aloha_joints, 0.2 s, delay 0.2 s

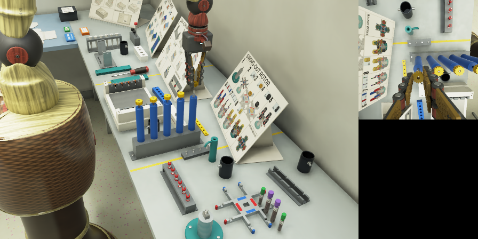R joints 4 10 32 93 0 45 -95, 576 -40 288, 0 0 -100, -100 -1 0, 20. Torso joints 340. Base. Camera 121 -1006 886, 31 75 -59, 93 -36 3
[0.077, 0.171, 0.564, 1.617, 0.004, 0.785, -1.663, 0.15, 0.340, 0.000, 0.000, 0.000]

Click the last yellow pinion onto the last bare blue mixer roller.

[0.072, 0.200, 0.585, 1.612, -0.007, 0.739, -1.650, 0.00, 0.340, 0.000, 0.000, 0.000]
